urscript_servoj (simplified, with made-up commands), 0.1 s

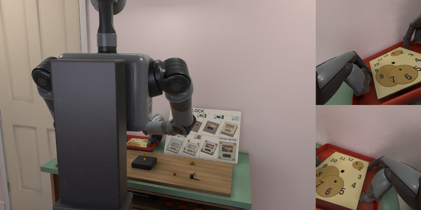R joints 38 15 -50 57 12 -43 79, 692 -49 838, 6 33 -94, 96 -29 -4, 52, tips 15 0 123, 28 94 125, 6 43 74, -13 41 65. L joints 29 12 -29 54 13 -17 31, 720 118 835, 30 -28 -91, -94 8 -33, 0, tips 23 -44 81, 24 -48 124, 6 -44 75, -13 -40 67. Torso joints 775. Base. Camera -789 -277 1406, 97 12 -21, 13 -99 1
right: servoj([0.6656, 0.2588, -0.8772, 0.9923, 0.2104, -0.7552, 1.3715])
right: rq_move(116)
right: set_thumb([0.015, 0.000, 0.123])
right: set_index([0.028, 0.094, 0.125])
right: set_middle([0.006, 0.043, 0.074])
right: set_ring([-0.013, 0.041, 0.065])
left: servoj([0.5004, 0.2159, -0.5062, 0.9400, 0.2299, -0.2936, 0.5355])
left: rq_move(255)
left: set_thumb([0.023, -0.044, 0.081])
left: set_index([0.024, -0.048, 0.124])
left: set_middle([0.006, -0.044, 0.075])
left: set_ring([-0.013, -0.040, 0.067])
set_torso([0.775])
set_base([0.000, 0.000, 0.0000])

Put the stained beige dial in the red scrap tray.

right: servoj([0.6690, 0.2530, -0.8801, 0.9866, 0.2140, -0.7504, 1.3691])
right: rq_move(117)
right: set_thumb([0.018, 0.000, 0.124])
right: set_index([0.028, 0.092, 0.125])
right: set_middle([0.006, 0.044, 0.074])
left: servoj([0.5011, 0.2105, -0.5066, 0.9412, 0.2271, -0.2934, 0.5369])
left: set_index([0.024, -0.051, 0.125])
left: set_ring([-0.013, -0.040, 0.066])
set_base([0.000, 0.000, 0.0004])
